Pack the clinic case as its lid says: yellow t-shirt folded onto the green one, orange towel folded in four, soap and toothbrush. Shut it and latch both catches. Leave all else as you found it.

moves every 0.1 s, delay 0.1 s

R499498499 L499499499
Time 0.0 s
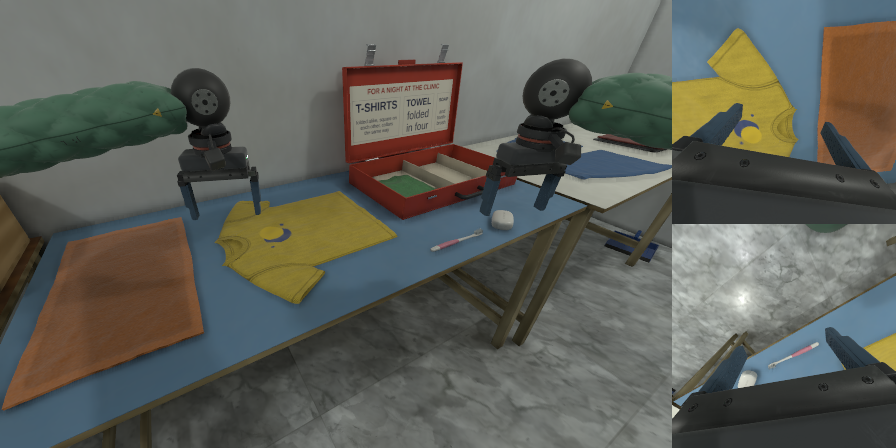C533 R589573375500600500402500482110e683538293 L447576376500600500402500482110e343540307 E490531

B501498501
B504492504
R500499499 B509484508
B513477512
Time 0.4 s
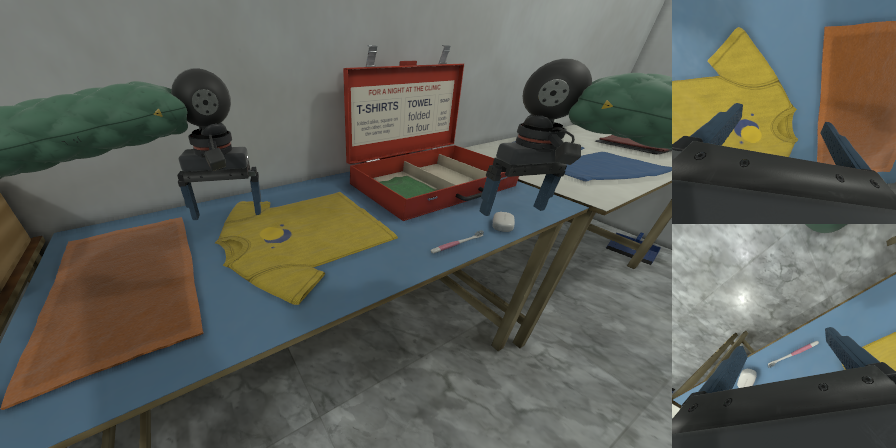C532 R589573376500600500402500482110e684538294 L447576377500600500402500482110e344540308 E490531

B517470515
B522463518
B526456522
B528452525
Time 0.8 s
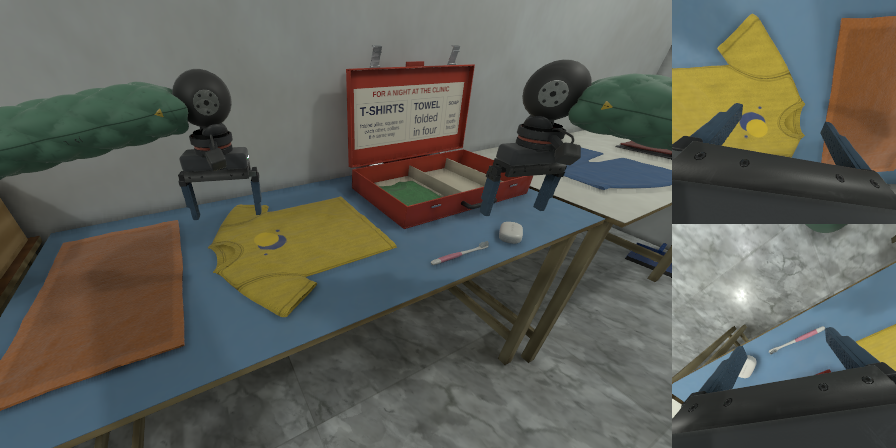C533 R589573376500600500402500482110e683538294 L447576377500600500402500482110e343540308 E490531

B530448527
B532445528
B533444528
B534443528
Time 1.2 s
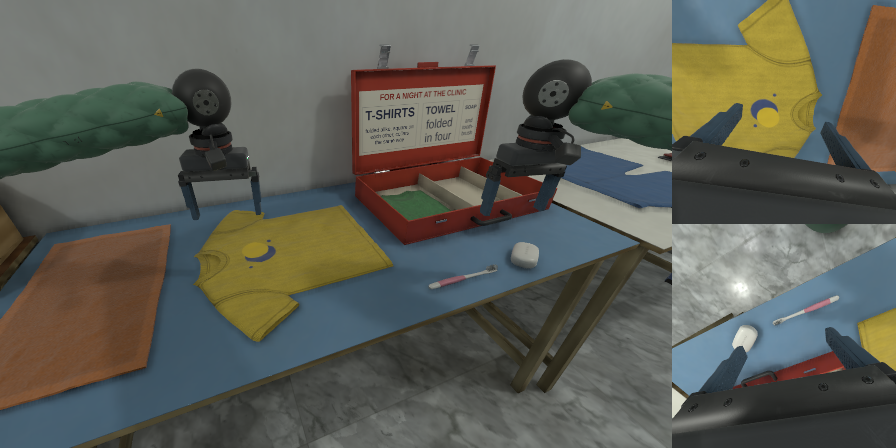C533 R589573375500600500402500482110e683538293 L447576376500600500402500482110e342540307 E490531

L498498498 B534441530
B533444529
B532445527
B530449525
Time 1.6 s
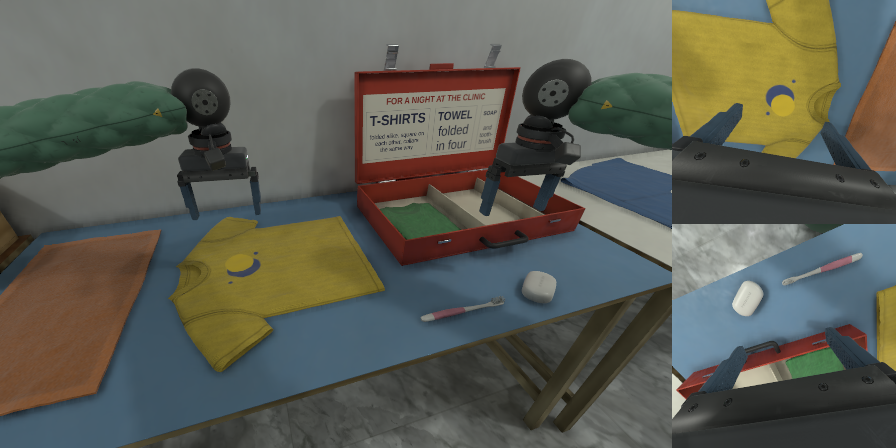C533 R589573375500600500402500482110e683537293 L447576376500600500402500482110e342540307 E490531

B526455523
B524459521
B520466517
B516473514
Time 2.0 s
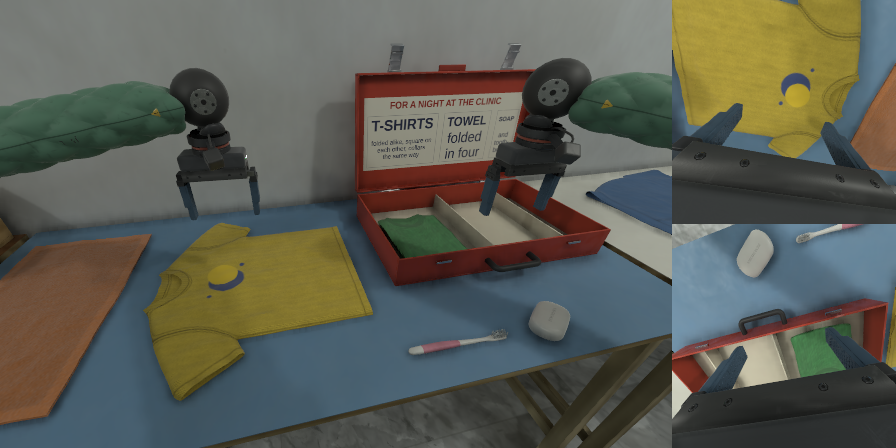C533 R588573375500600500402500482110e682537293 L446576376500600500402500482110e342540306 E490531

B512479511
B507486507
hold
hold
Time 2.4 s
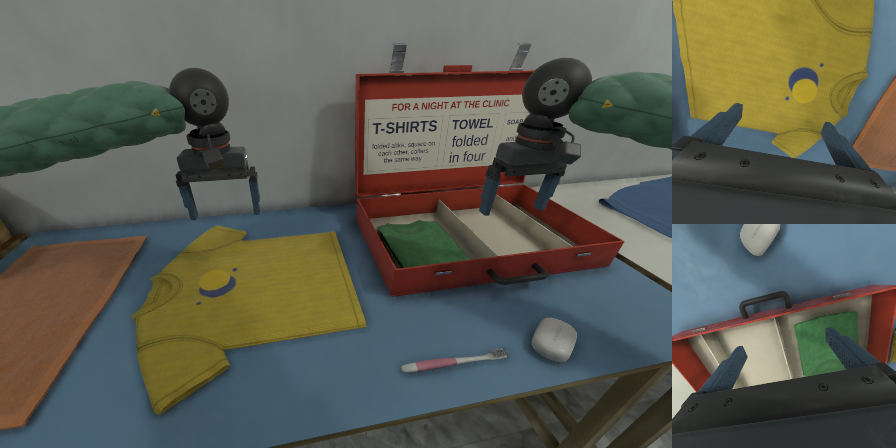C533 R588573375500600500402500482110e682537292 L446576376500600500402500482110e341540306 E490531

hold
hold
hold
hold
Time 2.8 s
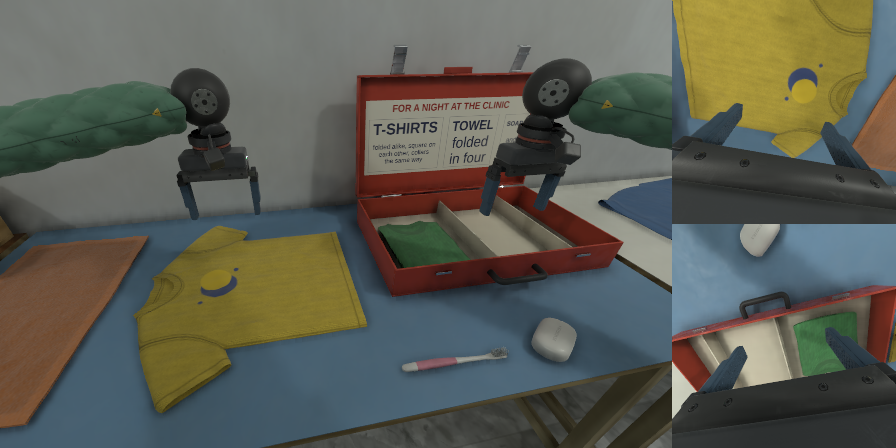C533 R589573375500600500402500482110e683538293 L447576376500600500402500482110e343540307 E490531

hold
hold
hold
R499496499 L499497499
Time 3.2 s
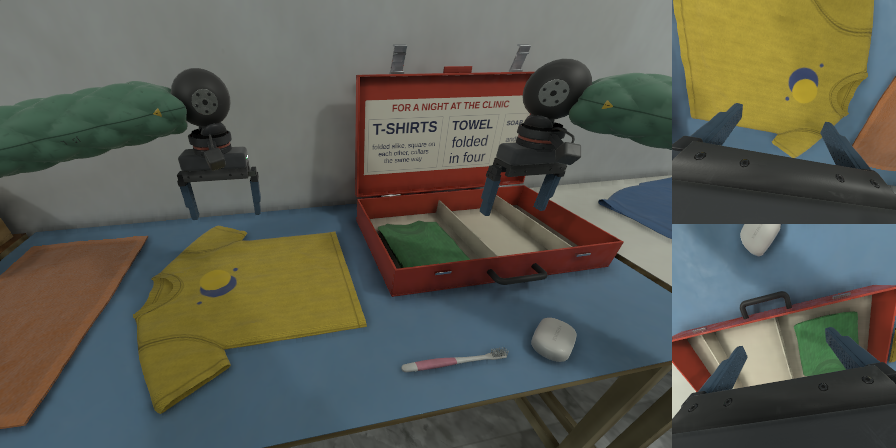C533 R589573375500600500402500482110e683538293 L447576376500600500402500482110e343540307 E490531

R500492499e498492504 L500492499e503496504
R500487499e498486504 L500487499e503490504
R499483498e498481504 L499483499e502485503
R499479498e498479505 L499480498e502483503
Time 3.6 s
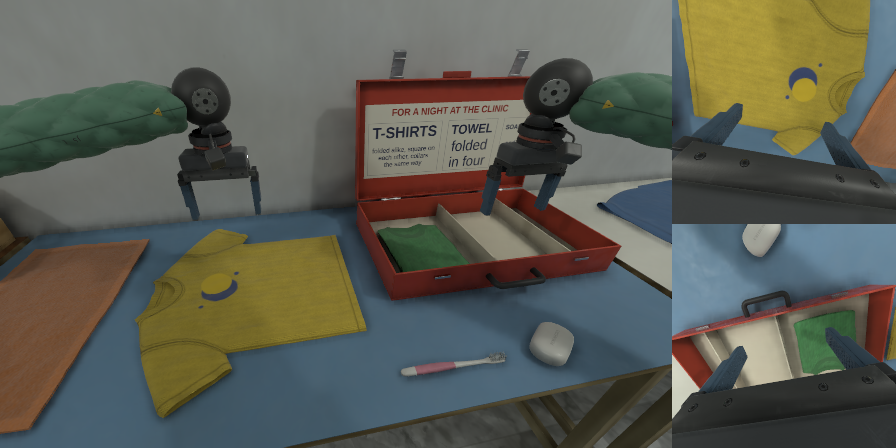C533 R589573375500600500402500482110e683538293 L447576376500600500402500482110e343540307 E490531

R499474499e497476505 L499475498e503480504
R499471499e497474505 L499471499e504478504
R499473499e497475505 L499472499e504479504
R499476499e497477505 L500477499e503481504
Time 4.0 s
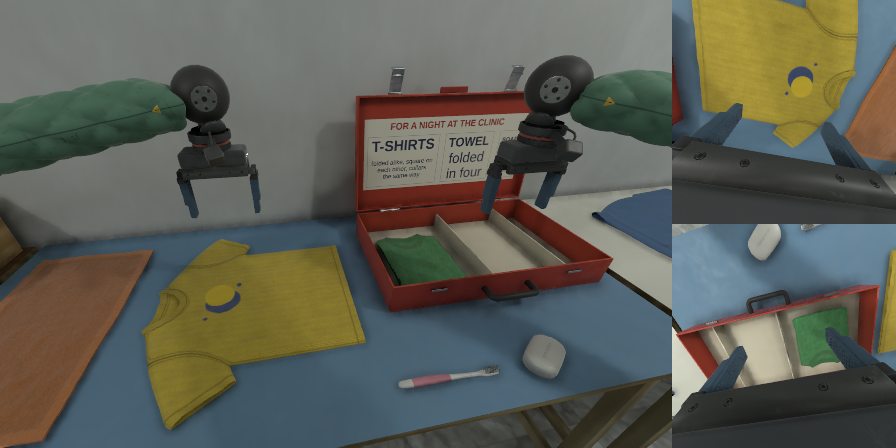C533 R589572375500600500402500482110e683539293 L447575376500600500402500482110e343541307 E490531

R499478499e498478505 L499479499e503482504
R500477499e498477504 L499478499e503481503
R500479498e498478504 L499479499e503482503
R499478498e498479505 L499478498e503483504
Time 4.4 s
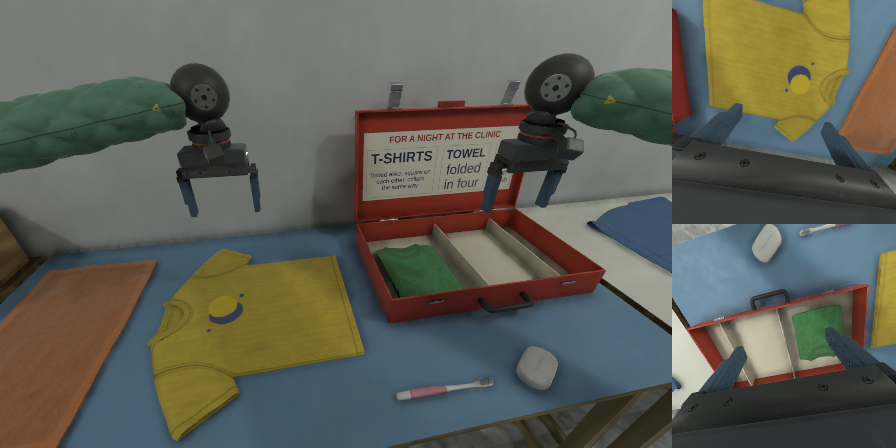C533 R589571375500600500402500482110e683538293 L447574376500600500402500482110e343540307 E490531

R499477499e497477505 L499477499e503481504
R499479499e497478505 L499480499e503482504
R499479498e498479505 L499480498e503483504
R499478498e498477505 L499478499e503482504
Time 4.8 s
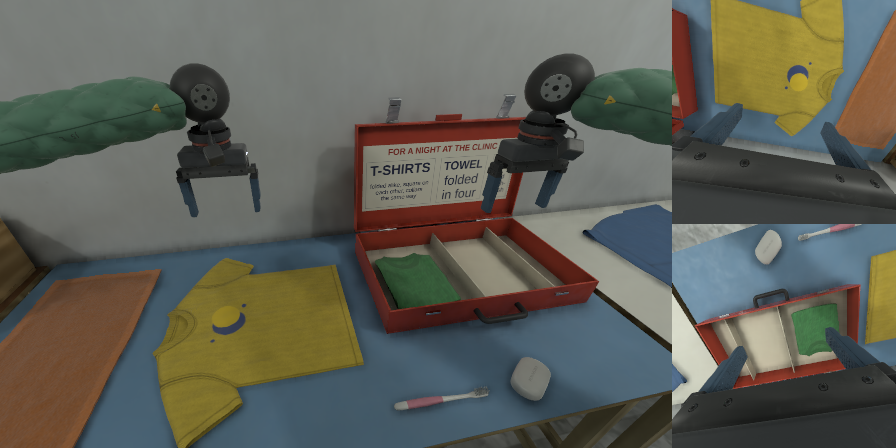C533 R589572375500600500402500482110e683538293 L447575376500600500402500482110e343540307 E490531

R499476499e497475505 L499476499e503480504
R499477499e497476505 L499478498e503481504
R499477499e497476505 L499477498e503481504
R499477498e497477505 L499477499e503481504
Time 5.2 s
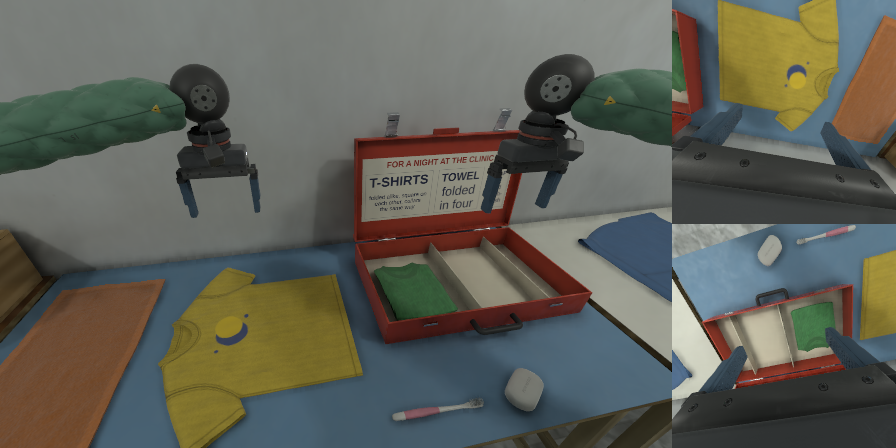C533 R589572375500600500402500482110e683537293 L447575376500600500402500482110e343540307 E490531

R499477498e497477505 L500478499e503481504
R499477499e497477505 L500478499e503481504
R499478499e497478505 L499479498e503483504
R499480498e497479505 L499480498e503484504
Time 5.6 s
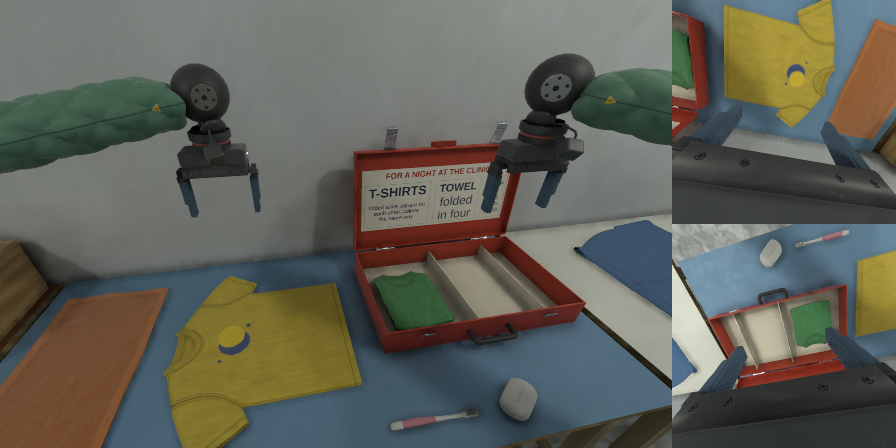C533 R589571375500600500402500482110e683537293 L447574376500600500402500482110e343539307 E490531

R499480498e498479505 L499480499e503484504
R499480499e498478505 L499480499e503482504
R499482499e498478505 L499483498e503483504
R499485498e498481505 L499486498e503486504
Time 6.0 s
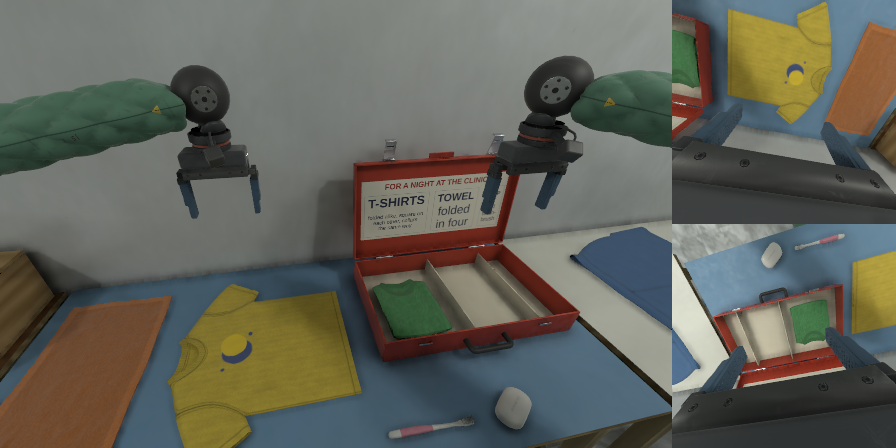C533 R589573375500600500402500482110e683538293 L447576376500600500402500482110e343540307 E490531

R499490498e497487505 L499491498
L499495499
hold
hold
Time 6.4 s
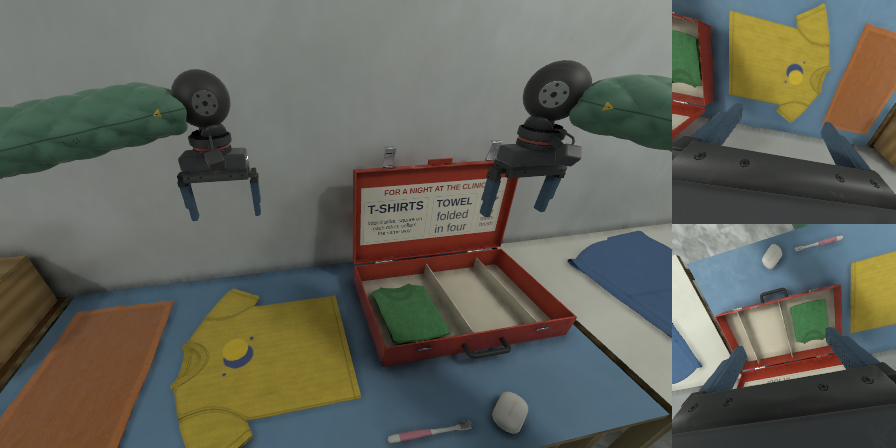C533 R589573375500600500402500482110e683538293 L447576376500600500402500482110e342540307 E490531

hold
hold
E501502
E510518
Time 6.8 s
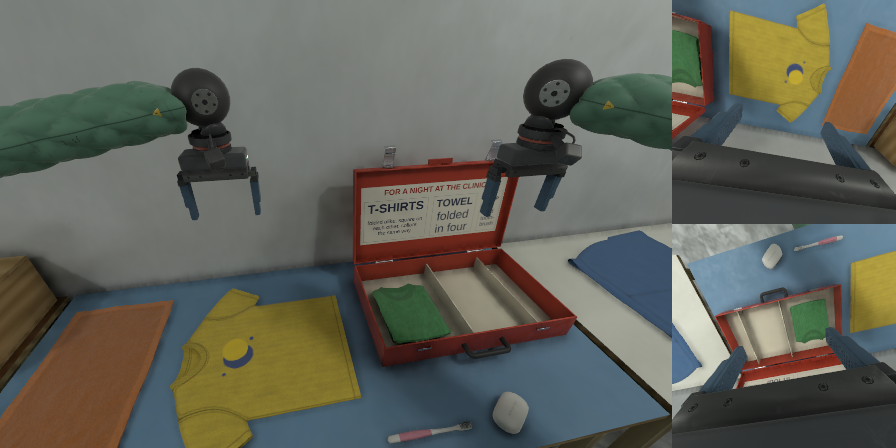C533 R589573375500600500402500482110e683538292 L447576376500600500402500482110e343540307 E490531

E523544
E535566
E537570
L499499498 E528552
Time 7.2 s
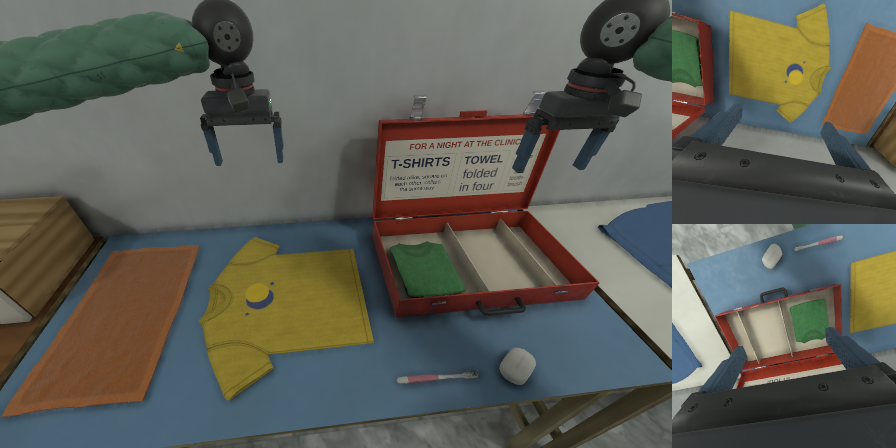C546 R606568365500600500400500494110e690532272 L465571383500600500400500494110e353535327 E497544

hold
hold
hold
hold
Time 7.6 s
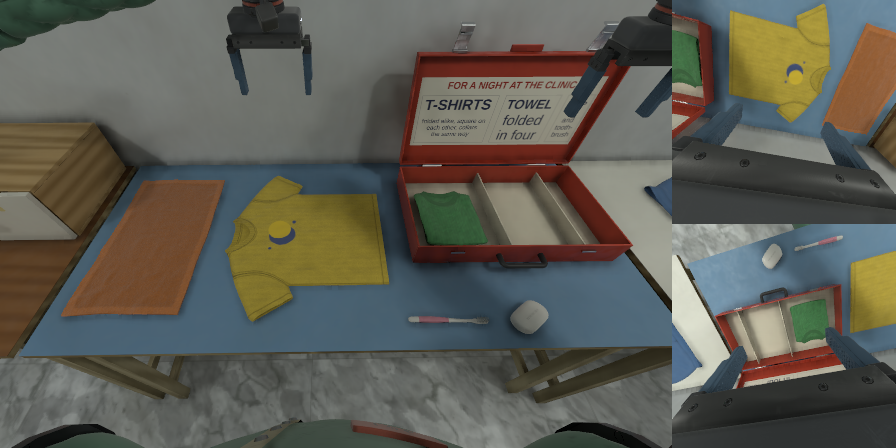C551 R614566360500600500400500500110e692530262 L474569386500600500400500500110e359533336 E500550

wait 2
R496500498500502500500 L498500496500499500500
R493502498500503500495 L497502494500497500495
R488504497500505500500 L496504491500495500500
R485506496500507500494 L496506489500493500495
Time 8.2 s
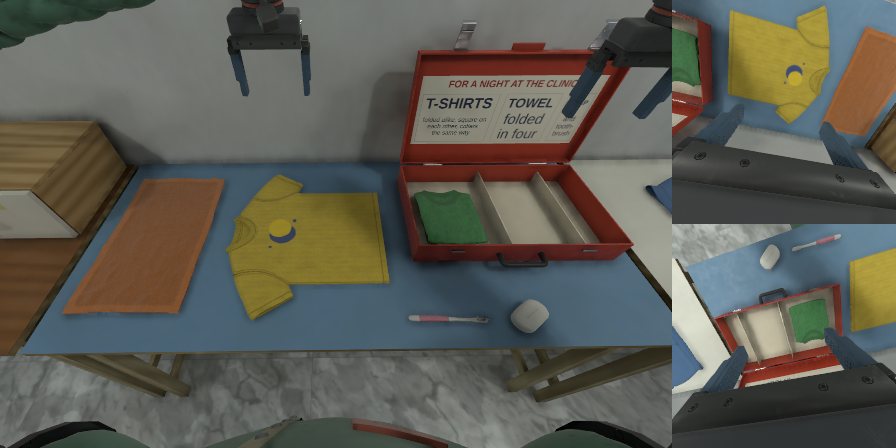C551 R612567360500600500400500503105e692530263 L473570384500600500400500497105e358533336 E500550

R481509496500509500500 L495509486500491500500
R478512495500511500494 L494511483500489500494
R475513495500512500500 L493513481500488500500
R472515495500513500493 L493515478500486500493
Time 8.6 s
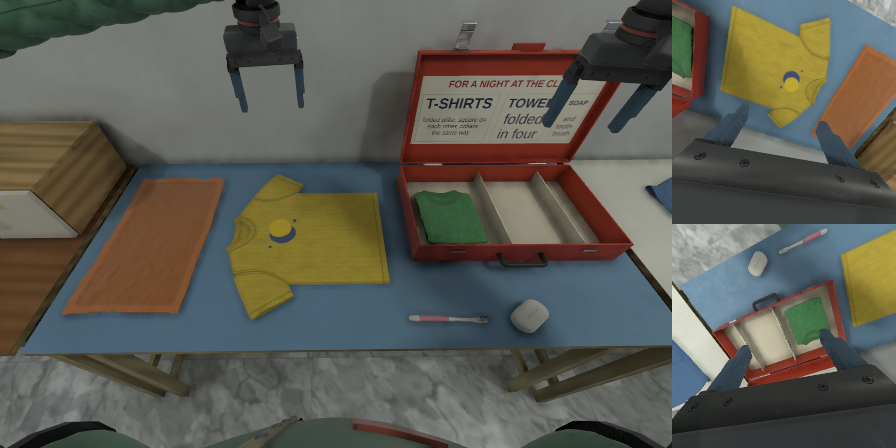C551 R602573358500600500402500520095e690528268 L471575377499600500402499480094e354535333 E500550

R469519494500515500500e491489522 L492518476500485499500e490507492
R467521493500516500492e490489524 L491519475500484499493
R465522493501517500500e488489527 L490520473500483500500
R465523494501517500493e487490529 L491522473500482500493
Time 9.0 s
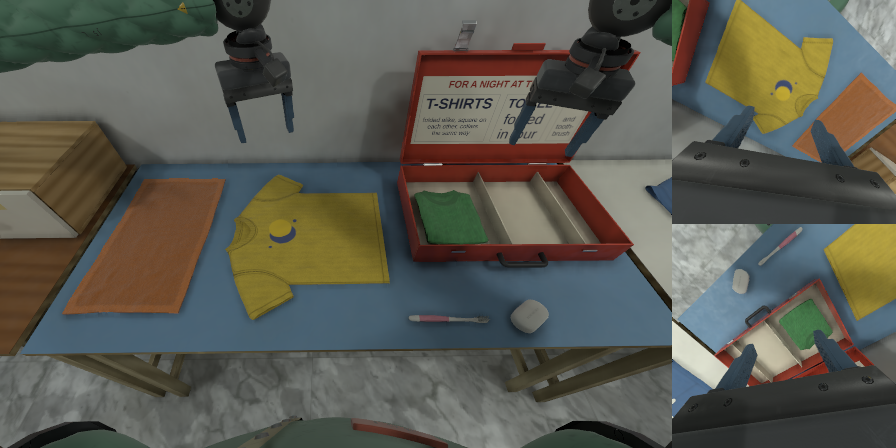C551 R589583356500600500410500543080e687524276 L468584367500600500410500457080e348538328 E500550

R465524494500518500500e485491532 L491524473500482500500
R467523494500517500494e484492532 L491523476500484500493
R467525494500517500500e484494533 L492524475500484500500
R469525494500516501494e483495532 L492523476500484500495
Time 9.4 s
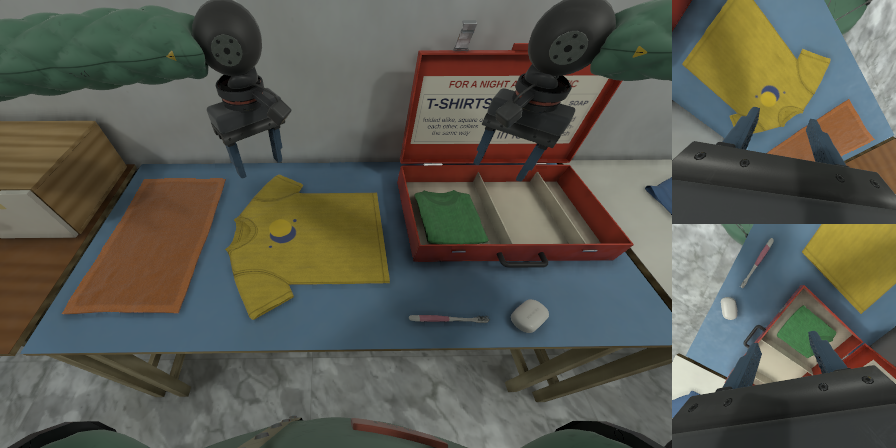C551 R574594354501600500424501565067e681521289 L465595356500600500424500435066e343542323 E500550

R470524494500515501500 L492523477500485500500
R471524494500514500495 L493524477500485499495
R472524494500514500500 L493524479500486499500
R473524495501514500496e479500532 L493524480500486500496
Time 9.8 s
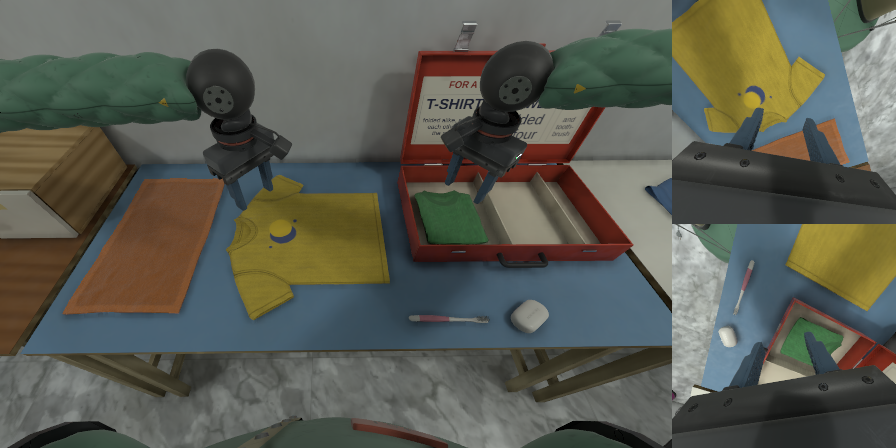C551 R562605352500600499441501581056e673520302 L462606347500600500441500419056e339548319 E500550

R476525496501513500500e479501531 L494524481500487500500
R477525495500512500497e479505531 L494524483500488500497
R478525495500512501500e479506529 L495524483500488500500
R480524496500511501500 L496524484500489500497
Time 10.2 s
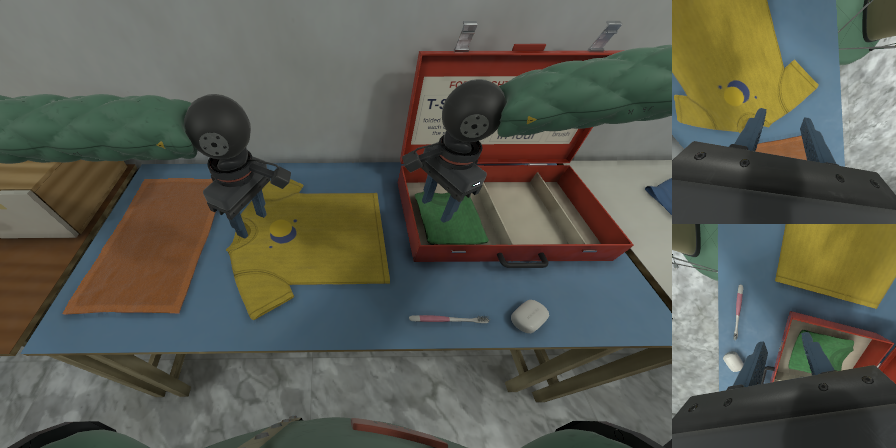C551 R552617350500600500457500590049e665520313 L460618339500600500458500409049e337554315 E500550

R481524496500510500500 L496524485500490500500
R482525497500510500496 L496524487500490500500
R484526497501510500500 L496525488500490500500
R486526497501509500500e482513522 L497525488500491500500e499513497
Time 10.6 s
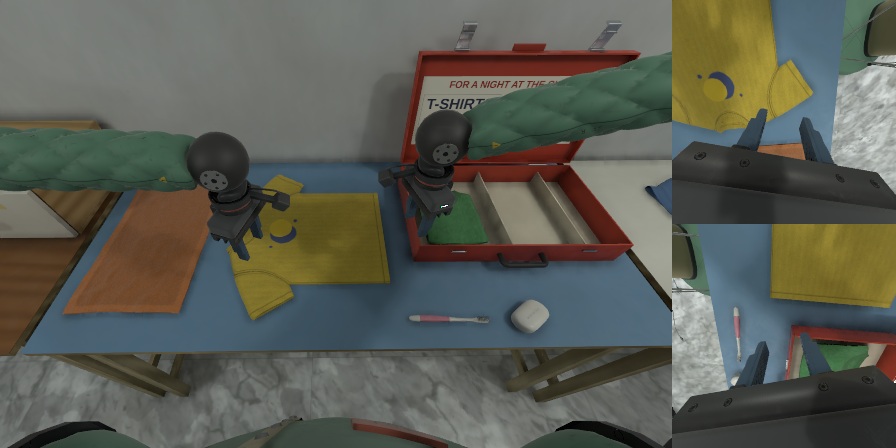C551 R545627349500600500470500595045e659523321 L458627334500600500471500404046e335559314 E500550

R487525496500508500500e483513521 L498525489500492500500e500513499
R488525497500507501500e484516519 L498524491500493500500e500514499
R489526497500507501500e485518517 L498525492500493500500e500515498
R490526498500507500500 L499525493500493500500e500516498
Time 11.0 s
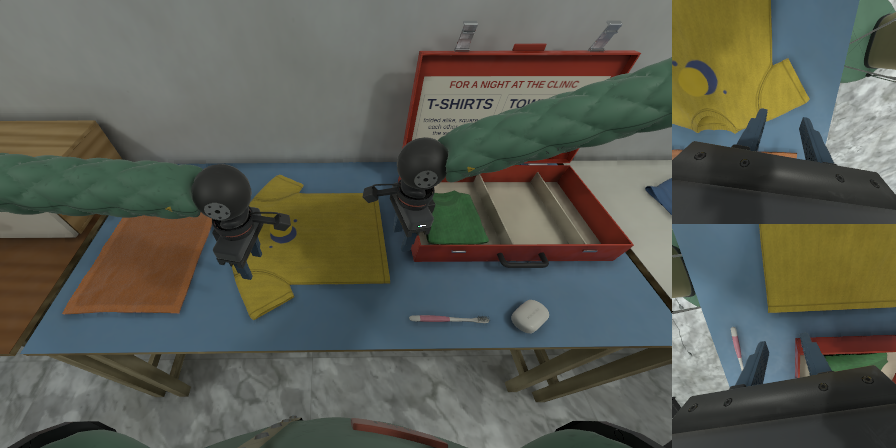C551 R539640348500600500483500599045e651531331 L457640330500600500484500401046e334566311 E500550

R491525498501506500500 L499525493500494500500e501514499
R491525497501506500500 L499525493500494500500
R493525497500506500500 L499525493500494500500
R494523498500505500500 L499524494500495500500
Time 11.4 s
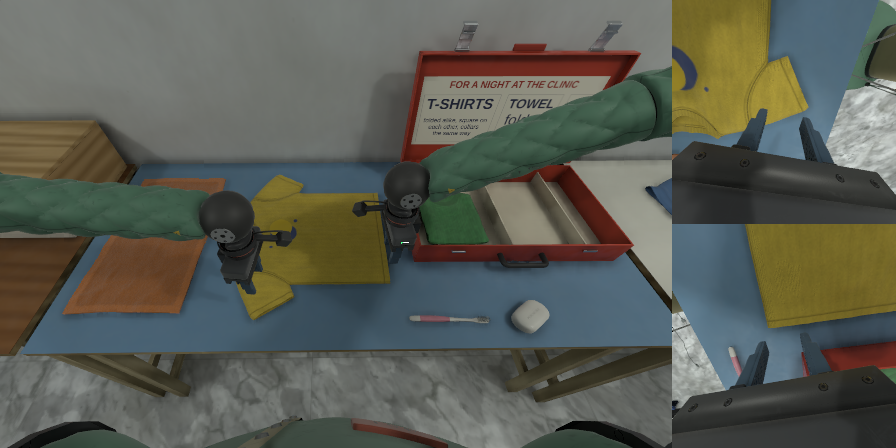C551 R535652347500600500493500600045e646538337 L456652327500600500493500400046e335572310 E500550

R495522499500504500500 L499521496501496500500
R496519499500503501500 L500519497501497500500
R497516499501502501500e491510507 L501516497500498500500
R498514498501502500500e491509507 L501513498500498500500
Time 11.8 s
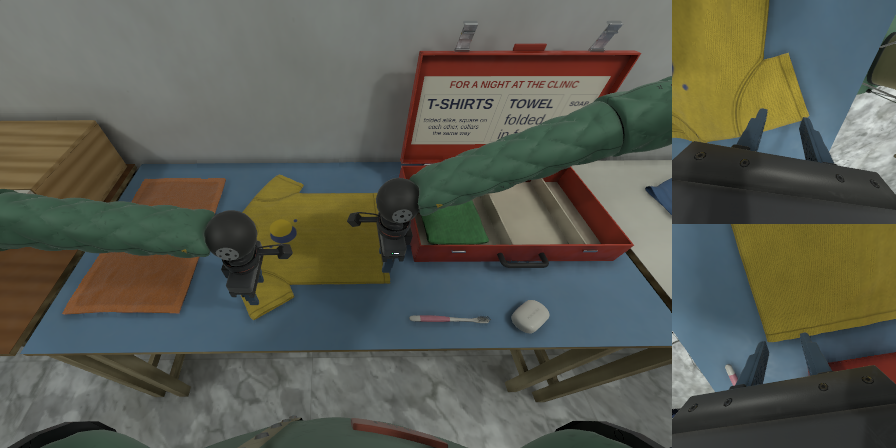C551 R533661347500600500498500600045e642545340 L456661326500600500498500400046e335578309 E500550

R499511499 L500511498
R500509499500501500500 L500509498500499500500
R500506498 L501506499
R500504499 L501504500
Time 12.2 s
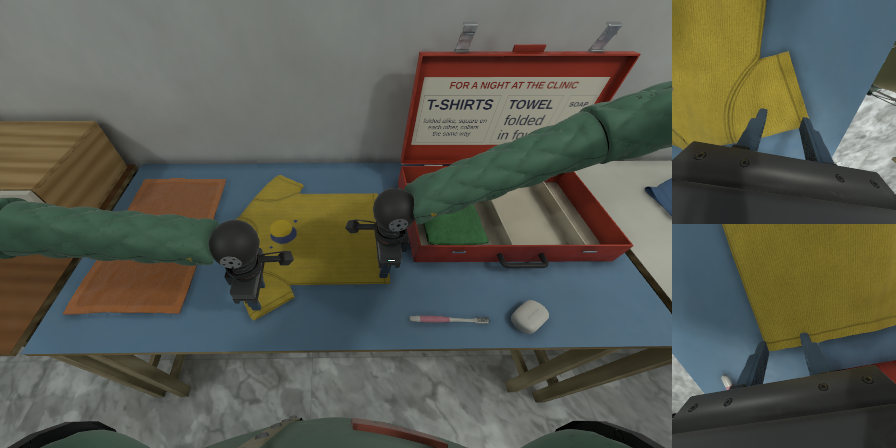C551 R532666347500600500499500600045e641548341 L456666326500600500500500400046e336580309 E500550

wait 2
R501499499
hold
L501499499
hold
R501498499 L501499498
R501498498 L501498498
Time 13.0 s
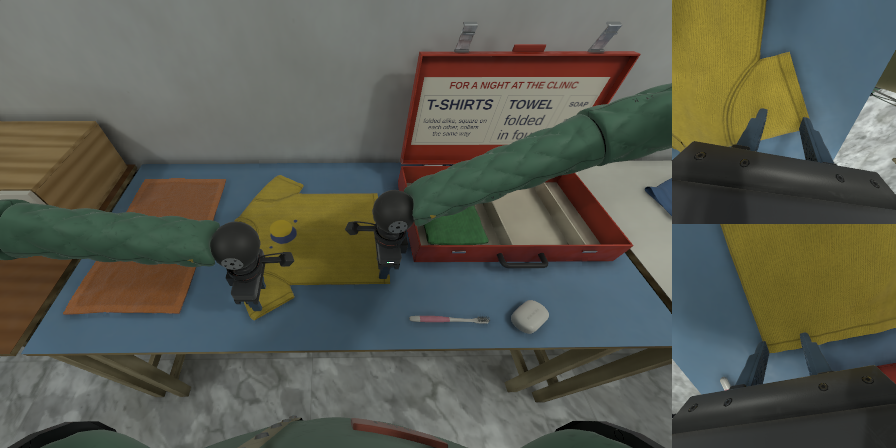C551 R532667347500600500499500600045e641549341 L456667326500600500500500400046e336581309 E500550

R501498498
hold
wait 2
R501500499 L501500499
R501502499 L501502499
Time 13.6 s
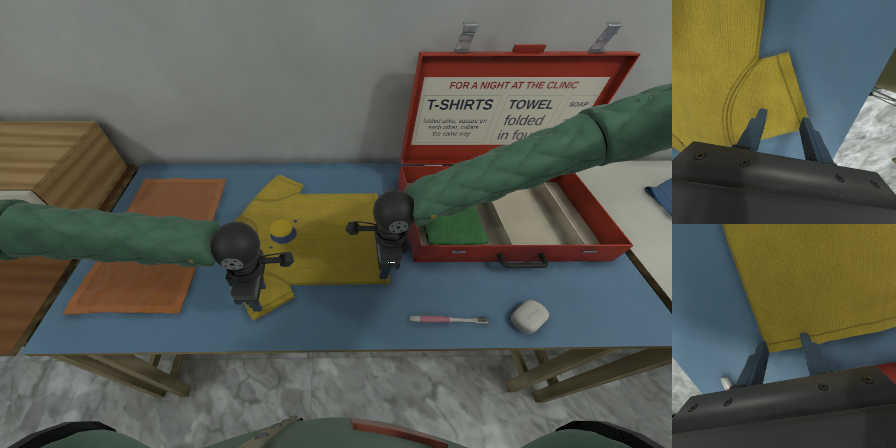C551 R532667347500600500499500600045e641548341 L456667326500600500500500400046e336581309 E500550

R501504499 L501503499
R501504499 L501503499500499500500
R501503499500501500500 L501503499
R501504499 L500503499
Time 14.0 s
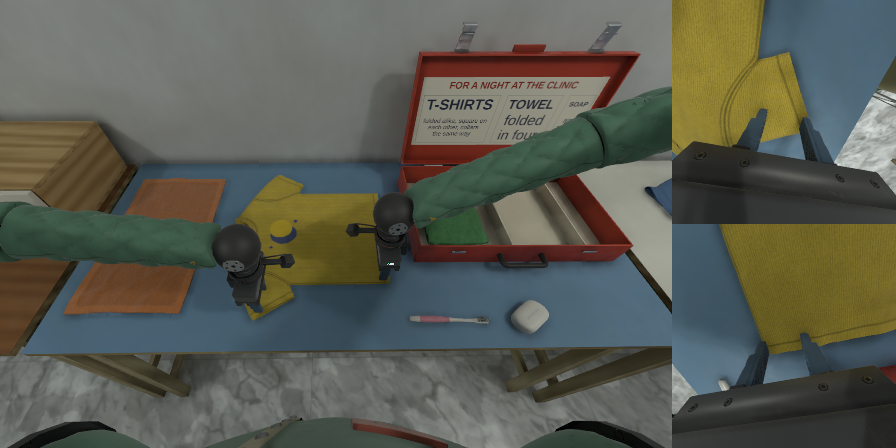C551 R532669347500600500499500600045e641550341 L456669326500600500501500400046e336582309 E500550

R501504498 L500504499
R501504498 L501504499
R501504499 L501503499
R501504499 L500504500
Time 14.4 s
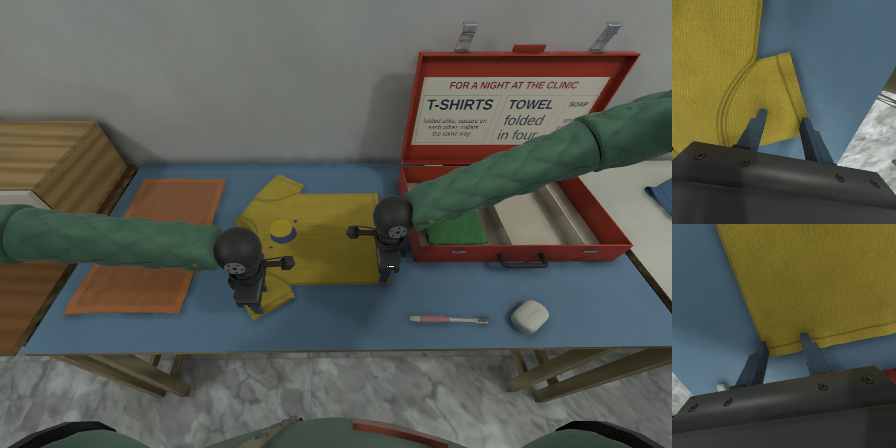C551 R533671347500600500500500600045e641552342 L456671326500600500501500400046e336583309 E500550

R501503499 L500504500
R501503499 L501503499
R501504499 L501503499501500500497
R501498499 L501498499500500500500
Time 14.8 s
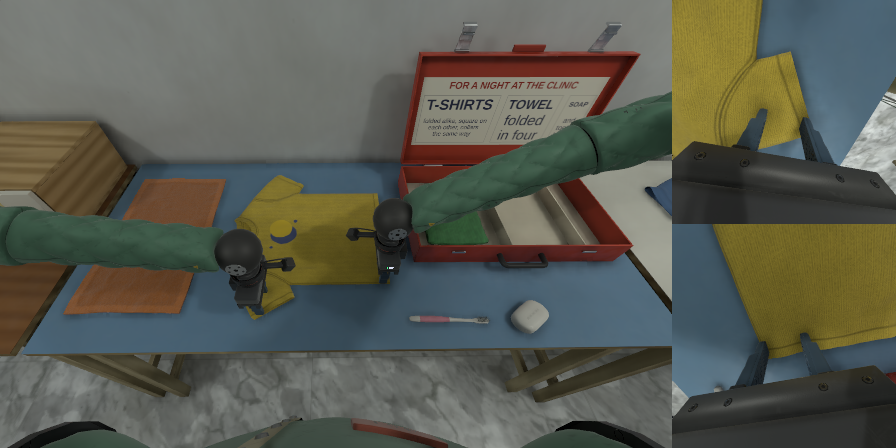C551 R533673347500600500500500600045e641553342 L456672326500600500501500400046e336584309 E500550

hold
hold
hold
L500499499
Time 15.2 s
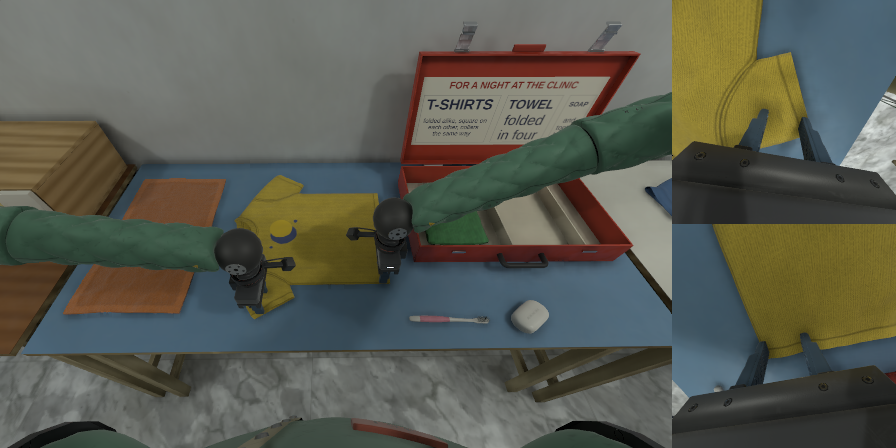C551 R533672347500600500500500600045e641553341 L456672326500600500501500400043e336584309 E500550

hold
L501499499501500500503
R500500499 L501500499
R500501499 L500501499
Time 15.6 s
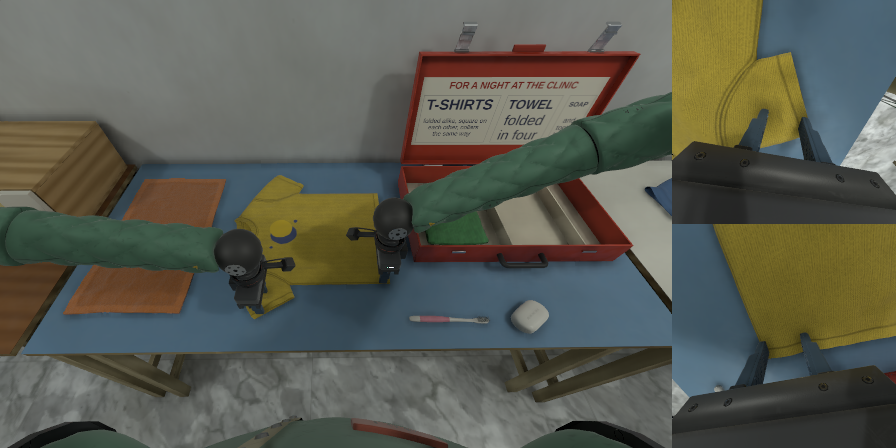C551 R533672347500600500500500600045e641553342 L456672326501600500501500400043e336584309 E500550

R501502499
L501501499500500501497
hold
R501502499499500500496 L500501500500500500494
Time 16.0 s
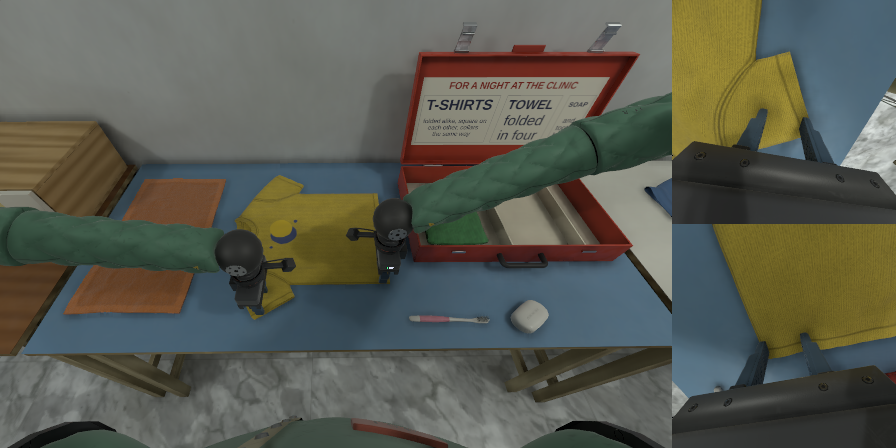C551 R533673347500600500500500600045e641553342 L456672326500600500501500400043e337584309 E500550

R501501500
R501501500500500500490 L500501500500500500496
R501502500 L500501501
R501502500500500500497 L500501501500500500495
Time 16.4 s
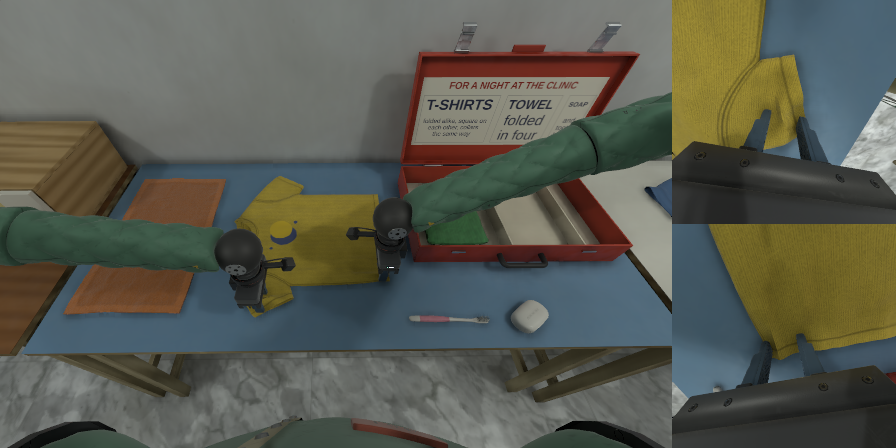C551 R533672348500600500500500600035e641553342 L456672326500600500501500400036e336584309 E500550

R501501500 L501501501
R501501500499500500495 L501501501501500501496
hold
R501502501500500500496 L500501500500500500495
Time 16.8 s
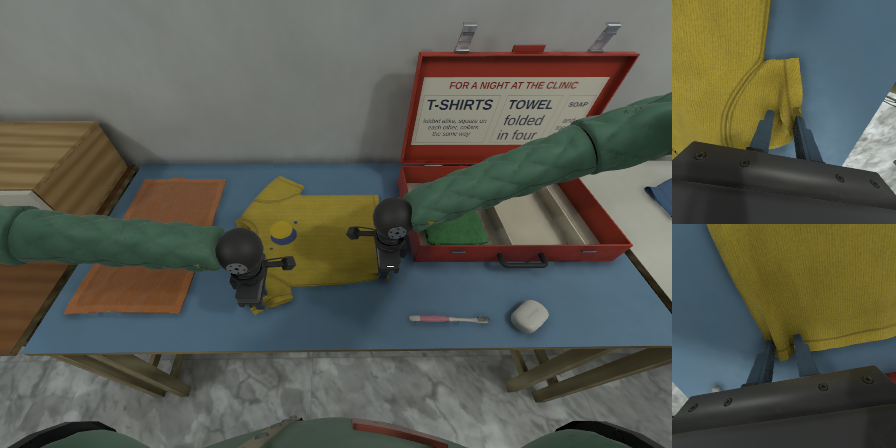C551 R533672348500600500500500600027e641553342 L456672327500600500501500400027e337584309 E500550

L500501501
R501501500500500500495 L500500501500500500495
R501501501
R501501501500500500496 L501501500500500500496
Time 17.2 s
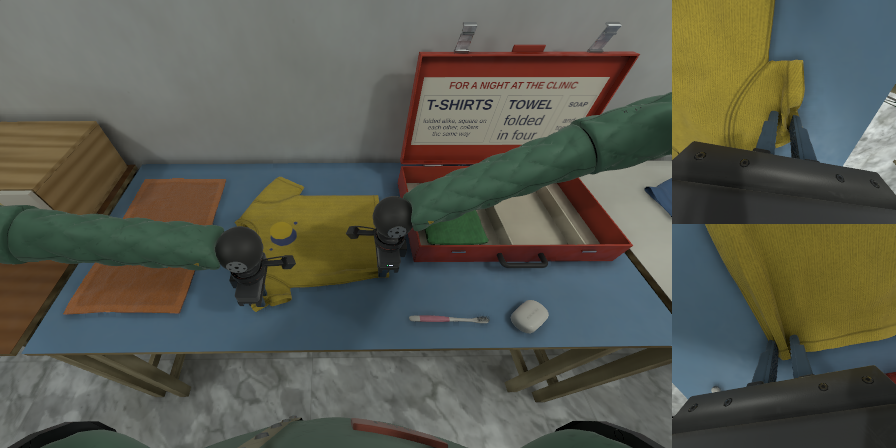C551 R533672349500600500500500600018e641553342 L456672328500600500500500400018e337584309 E500550

L501501500
R501502500500500500495 L501501500501500500496
R501502501 L501501501
R501501501500500500497 L500501501500499500497
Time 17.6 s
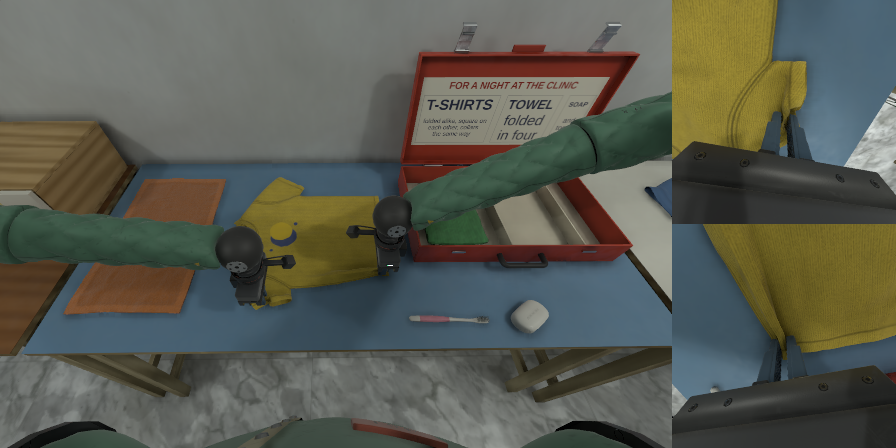C551 R533672349500600500500500600009e641553342 L456672328500600500500500400010e337584309 E500550

hold
R501502501 L501501500500500501495
L501501501
hold
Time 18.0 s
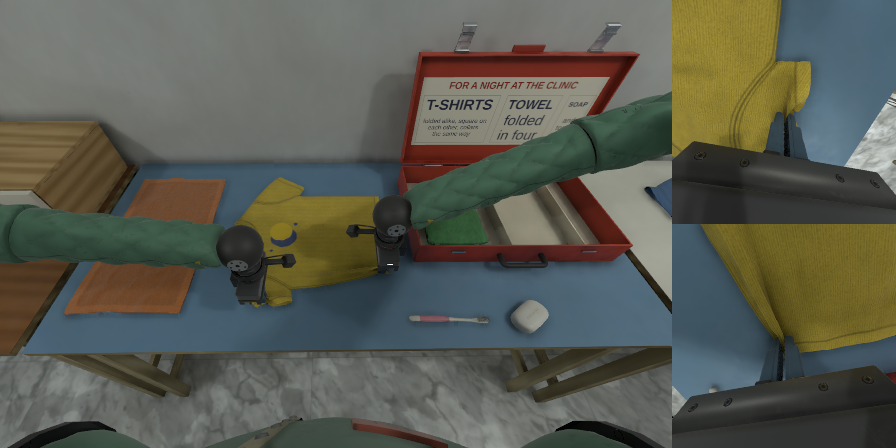C551 R533672350500600500500500600005e641553342 L456672329500600500501500400003e337584310 E500550

R501501500
hold
hold
R501502499
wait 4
L500500500
R501500500 L500498500
R501499500 L501496500
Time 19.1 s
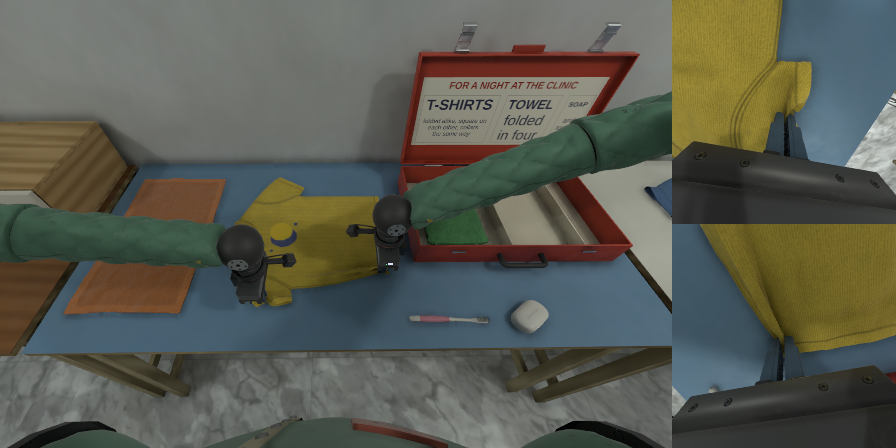C551 R533672350500600500500500600005e641553342 L456672329500600500501500400003e337584310 E500550

R501497500 L501492501
R501494500 L501488501
R501492500 L501485502
R500490500 L501482502
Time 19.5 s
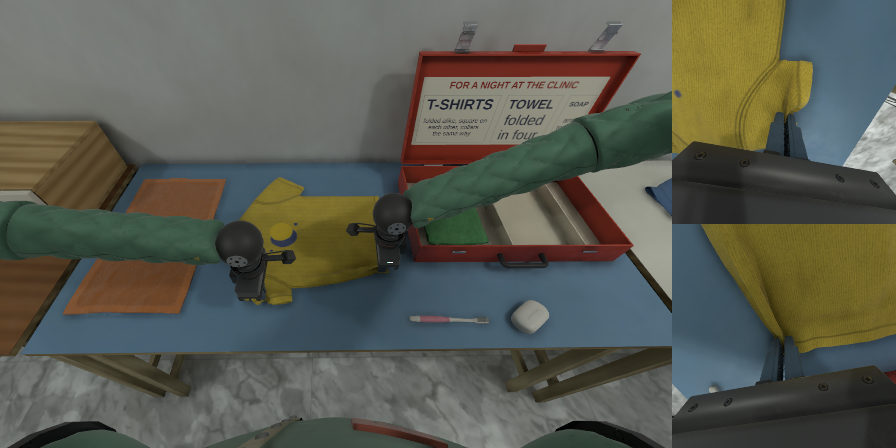C551 R533671350500600500500500600004e641552341 L456669329500600500501500400003e336582309 E500550

R500488501 L501479504
R500487502 L501477505
R500485502 L501475506
R501483502500499501500 L501472507e499484505
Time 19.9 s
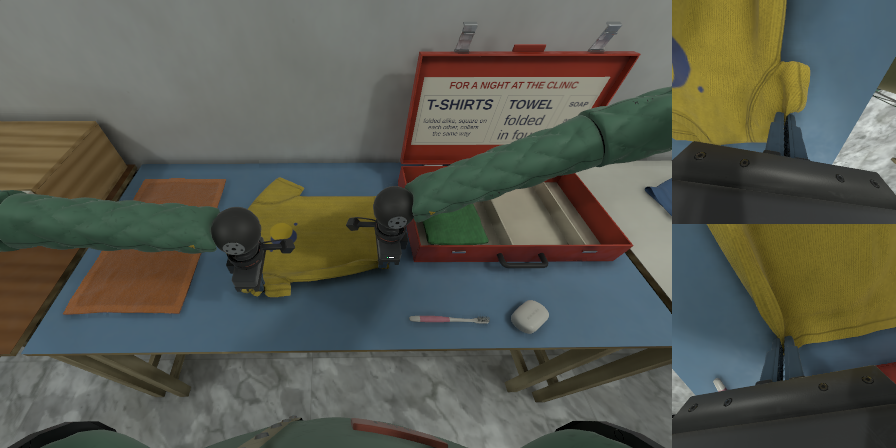C551 R533666351500600500500500600004e642549340 L456660332500600500501500400003e336577310 E500550

R501481503e500487499 L501470508
R501480504e498486500 L501468509501501500500
R500479504e500489499 L501468509
R500479504 L501468510500500500500
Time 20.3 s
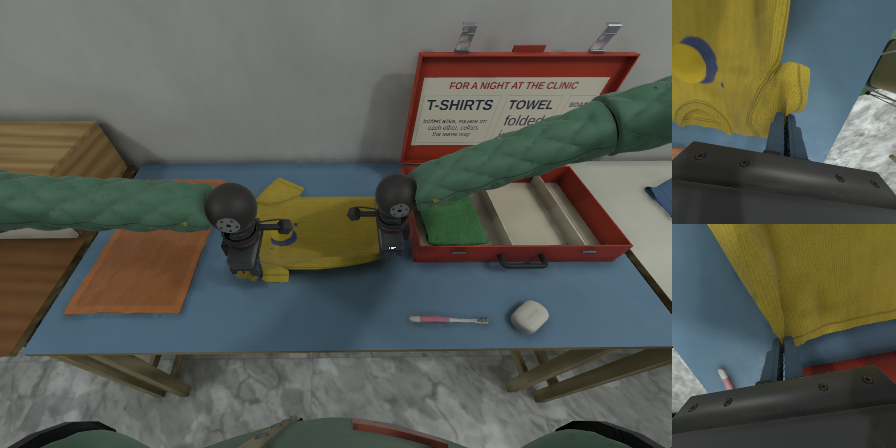C551 R533658353499600500499500600004e643543339 L456647336500600501500501400003e335570311 E500550

R500477504 L501467511
R500477505 L501469510
R501478505 L501470510
R501477505 L501469511
